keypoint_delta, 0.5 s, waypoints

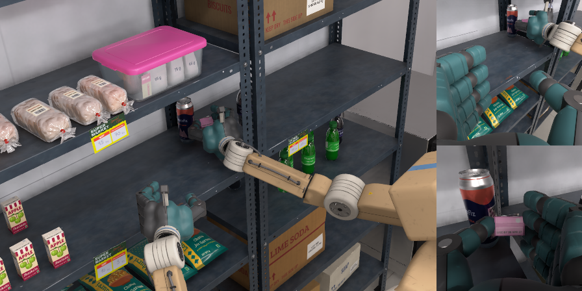R -95 963 1709, -36 8 93, 93 4 36, 38, tips 0 -33 180, 43 31 183, 14 31 183, -14 31 183, -43 31 183. L -175 921 1231, -2 19 98, 100 -1 2, 64, tips 0 46 180, 43 -44 183, 14 -44 183, -14 -44 183, -43 -44 183. Camera 2299, -3 52 85, 100 6 0

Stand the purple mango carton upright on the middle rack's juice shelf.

R500500500509499504480499495t500518495i500492498m500491498r500491498l500492498 L500500500505500500496500500t500500500i500500500m500500500r500500500l500500500
